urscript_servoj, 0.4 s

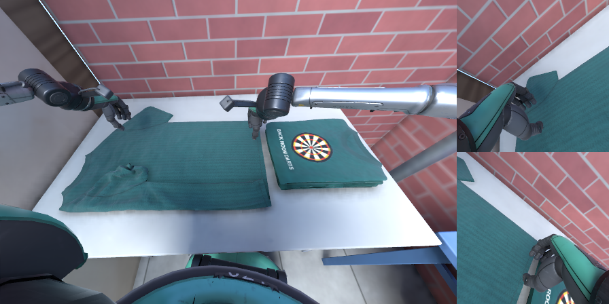R joints 102 30 -102 107 -126 67 -103, 517 4 905, 0 0 -100, 98 20 0, 38, tips 15 20 124, 21 73 125, 4 74 125, -13 74 122, -28 76 109. L joints 21 103 -28 110 72 -39 41, 484 466 911, 2 0 -100, -98 -20 -2, 38, tips 15 -20 124, 21 -73 125, 4 -73 125, -13 -73 122, -28 -76 109. Torso joints 231. Base. Head 10 45. Camera 139 14 1273, 59 12 -80, 17 -98 -2
servoj([1.7862, 0.5160, -1.7865, 1.8730, -2.1989, 1.1651, -1.8004]) # right
rq_move(154) # right
set_thumb([0.015, 0.020, 0.124]) # right
set_index([0.021, 0.073, 0.125]) # right
set_middle([0.004, 0.074, 0.125]) # right
set_ring([-0.013, 0.074, 0.122]) # right
set_little([-0.028, 0.076, 0.109]) # right
servoj([0.3678, 1.7915, -0.4935, 1.9219, 1.2518, -0.6880, 0.7213]) # left
rq_move(154) # left
set_thumb([0.015, -0.020, 0.124]) # left
set_index([0.021, -0.073, 0.125]) # left
set_middle([0.004, -0.073, 0.125]) # left
set_ring([-0.013, -0.073, 0.122]) # left
set_little([-0.028, -0.076, 0.109]) # left
set_torso([0.231])
set_base([0.000, 0.000, 0.0000])
set_head([0.1750, 0.7841])

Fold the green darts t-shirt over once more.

servoj([1.7598, 0.4389, -1.7798, 1.6855, -2.1689, 1.0986, -1.8922]) # right
rq_move(153) # right
set_thumb([0.015, 0.021, 0.124]) # right
set_little([-0.027, 0.076, 0.109]) # right
servoj([0.4646, 1.3442, -0.3112, 1.6768, 1.0727, -0.9793, 0.4701]) # left
set_thumb([0.015, -0.021, 0.124]) # left
set_index([0.021, -0.072, 0.125]) # left
set_ring([-0.013, -0.074, 0.122]) # left
set_little([-0.028, -0.075, 0.109]) # left
set_base([0.000, 0.000, 0.0001])
